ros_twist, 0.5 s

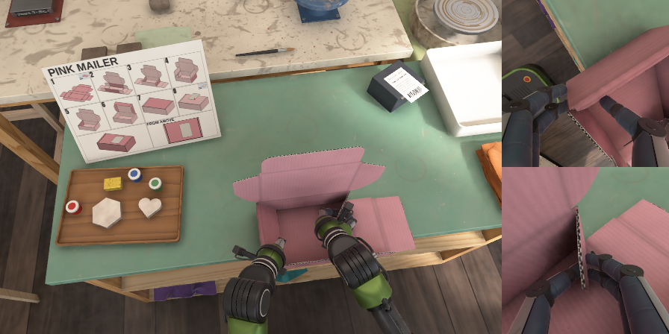R 602 -85 885, 56 -40 -73, -60 -80 -1, 0, tips 0 -6 144, 12 7 145, -12 7 145. L 492 115 910, 20 -13 -97, 79 -56 24, 40, tips 0 28 145, 12 -33 146, -12 -25 146. Base. Camera 317 165 1828, 44 -3 -90, -12 -99 -3

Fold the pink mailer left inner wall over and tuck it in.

right_twist: {linear: {x: 0.000, y: 0.000, z: 0.000}, angular: {x: 0.00, y: 0.00, z: 0.00}}
right_gripper: {position: 0.000}
right_thumb: {thumb_x: 0.000, thumb_y: 0.000, thumb_z: 0.000}
right_index: {index_x: 0.000, index_y: 0.000, index_z: 0.000}
right_middle: {middle_x: 0.000, middle_y: 0.000, middle_z: 0.000}
left_twist: {linear: {x: -0.027, y: 0.002, z: -0.007}, angular: {x: 0.32, y: -0.28, z: -0.43}}
left_gripper: {position: 0.022}
left_thumb: {thumb_x: 0.000, thumb_y: -0.004, thumb_z: 0.001}
left_index: {index_x: 0.000, index_y: 0.005, index_z: 0.000}
left_middle: {middle_x: 0.000, middle_y: 0.004, middle_z: 0.000}
cmd_vel: {linear: {x: 0.000, y: 0.000}, angular: {z: 0.000}}
